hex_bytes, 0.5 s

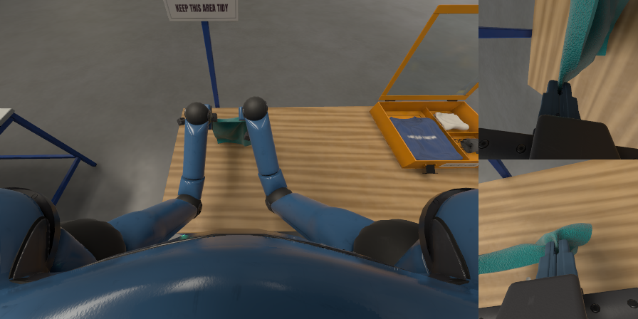R 44 521 522, -2 77 64, 100 0 2, 4. L -136 543 524, -1 77 64, 2 64 -77, 4. Base. Head 0 60. Camera 788, 0 87 50, 100 0 0

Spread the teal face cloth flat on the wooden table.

5947FB89D7CC74D7E9F96804A5B8B57857FD812FFF800800800800800
